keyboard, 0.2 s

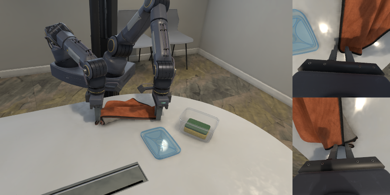R -161 588 753, 0 100 0, 9 0 -100, 24. L 98 590 784, 0 100 0, -17 0 99, 24. Camera 605, 4 54 84, 100 -8 0

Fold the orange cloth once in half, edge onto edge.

R> f3 w1 x10 L> f1 x24
